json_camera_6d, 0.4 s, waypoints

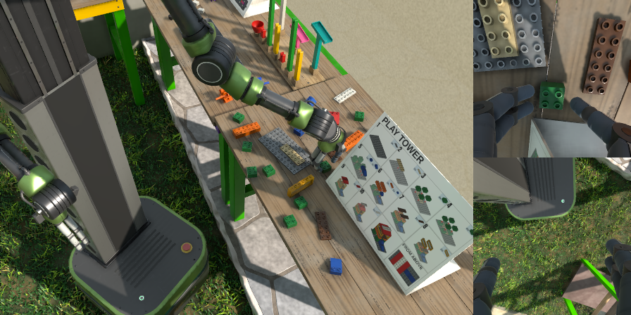R -485 203 1236, 0 62 79, 80 47 -37, 126, tips 0 -75 146, 12 74 147, -12 74 147. L 295 17 1449, 0 62 79, 89 -36 28, 44, tips 0 31 145, 12 -30 147, -12 -30 146. Base. Camera 1942, 0 -62 -79
{"right": {"position": [-0.485, 0.203, 1.236], "rotation": [0.597, -0.631, 0.495, 0.802, 0.470, -0.368], "gripper": 0.126, "thumb": [0.000, -0.075, 0.146], "index": [0.012, 0.074, 0.147], "middle": [-0.012, 0.074, 0.147]}, "left": {"position": [0.295, 0.017, 1.449], "rotation": [-0.452, -0.701, 0.551, 0.892, -0.357, 0.277], "gripper": 0.044, "thumb": [0.000, 0.031, 0.145], "index": [0.012, -0.030, 0.147], "middle": [-0.012, -0.030, 0.146]}, "base": [0.000, 0.000, 0.000]}

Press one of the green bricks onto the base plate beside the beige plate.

{"right": {"position": [-0.485, 0.203, 1.236], "rotation": [0.597, -0.631, 0.496, 0.802, 0.470, -0.368], "gripper": 0.126, "thumb": [0.000, -0.075, 0.146], "index": [0.012, 0.074, 0.147], "middle": [-0.012, 0.074, 0.147]}, "left": {"position": [0.295, 0.025, 1.458], "rotation": [-0.452, -0.700, 0.553, 0.892, -0.358, 0.276], "gripper": 0.046, "thumb": [0.000, 0.032, 0.145], "index": [0.012, -0.031, 0.147], "middle": [-0.012, -0.031, 0.147]}, "base": [0.000, 0.000, 0.000]}
